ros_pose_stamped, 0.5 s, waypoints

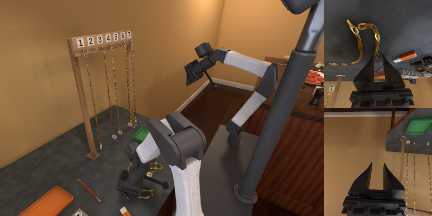R 373 -360 1106, 73 -17 -66, 17 98 -7, 32. L 357 208 794, 40 28 -87, -57 82 1, 25. Camera 30 572 1497, 42 -76 -50, -86 -50 4
right_pose: {position: {x: 0.3726, y: -0.3597, z: 1.1064}, orientation: {x: 0.065, y: 0.909, z: -0.065, w: 0.407}}
right_gripper: {position: 0.0318}
left_pose: {position: {x: 0.3565, y: 0.2085, z: 0.7937}, orientation: {x: -0.290, y: 0.923, z: 0.079, w: 0.239}}
left_gripper: {position: 0.0250}

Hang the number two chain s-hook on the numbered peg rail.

right_pose: {position: {x: 0.3727, y: -0.3595, z: 1.1065}, orientation: {x: 0.064, y: 0.908, z: -0.065, w: 0.408}}
left_pose: {position: {x: 0.3576, y: 0.2074, z: 0.7936}, orientation: {x: -0.290, y: 0.923, z: 0.077, w: 0.243}}
left_gripper: {position: 0.0115}
